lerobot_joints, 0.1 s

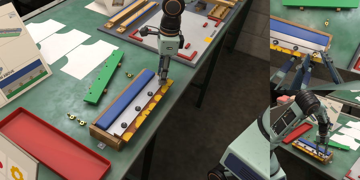R joints 38 38 49 118 -41 44 -13, 451 16 915, -1 0 -100, 76 -65 -1, 44. Torso joints 386. Base. Camera 12 571 1520, 51 -49 -70, -65 -75 5
{"j1.pos": 37.6, "j2.pos": 37.7, "j3.pos": 48.7, "j4.pos": 117.9, "j5.pos": -41.3, "j6.pos": 43.5, "j7.pos": -12.7, "grip.pos": 32, "t1.pos": 385.8, "forward.pos": 0.0, "left.pos": 0.0, "turn_left.pos": 0.0}

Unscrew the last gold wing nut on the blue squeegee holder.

{"j1.pos": 31.8, "j2.pos": 34.4, "j3.pos": 41.1, "j4.pos": 117.8, "j5.pos": -34.7, "j6.pos": 40.9, "j7.pos": 11.1, "grip.pos": 32, "t1.pos": 385.8, "forward.pos": 0.0, "left.pos": 0.1, "turn_left.pos": 0.0}
